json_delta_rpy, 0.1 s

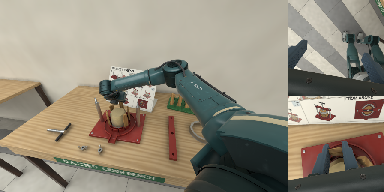R 625 -238 153, 44 -43 -79, -69 -72 0, 24. L 363 327 391, -1 -1 -100, -15 -99 1, 110. Base. Head -35 34. Camera 102 -51 551, 68 -48 -56, -58 -82 0

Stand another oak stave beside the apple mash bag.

{"right": {"position": {"x": -0.3, "y": -0.7, "z": -2.1}, "grip": 0.11}}
